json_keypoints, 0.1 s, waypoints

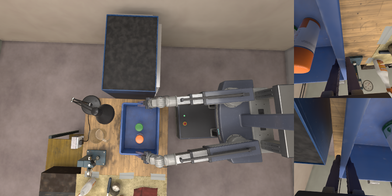R 731 -157 155, 64 -5 -77, 8 100 1, 13. L 761 216 155, 64 -6 -77, 8 100 -1, 13. Camera 679 -55 1420, -1 -11 -99, -100 4 0
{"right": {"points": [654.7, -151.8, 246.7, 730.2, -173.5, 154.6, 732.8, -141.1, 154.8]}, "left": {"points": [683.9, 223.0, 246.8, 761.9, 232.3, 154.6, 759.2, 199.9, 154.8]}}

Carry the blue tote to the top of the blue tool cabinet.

{"right": {"points": [656.1, -149.9, 263.2, 733.4, -166.3, 172.3, 735.0, -146.0, 172.3]}, "left": {"points": [687.8, 224.5, 264.1, 765.4, 228.1, 172.1, 763.7, 207.6, 172.1]}}
